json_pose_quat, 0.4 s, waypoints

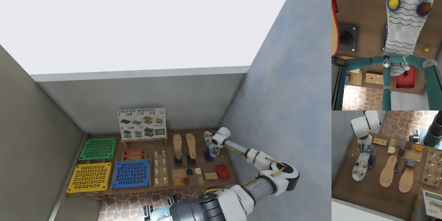R 381 -557 950, 0 0 -100, -54 -84 0, 15, tips 0 -14 198, 12 6 199, -12 7 199. Base. Camera 49 -35 2033, 63 -18 -75, -28 -96 -1
{"arm": {"position": [0.381, -0.557, 0.950], "rotation": [0.000, -0.959, 0.284, 0.002], "gripper": 0.015, "thumb": [0.000, -0.014, 0.198], "index": [0.012, 0.006, 0.199], "middle": [-0.012, 0.007, 0.199]}, "base": [0.000, 0.000, 0.000]}

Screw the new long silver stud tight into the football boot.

{"arm": {"rotation": [0.000, -0.963, 0.269, 0.000], "gripper": 0.023, "thumb": [0.000, -0.017, 0.198], "index": [0.015, 0.009, 0.199], "middle": [-0.015, 0.009, 0.199]}}
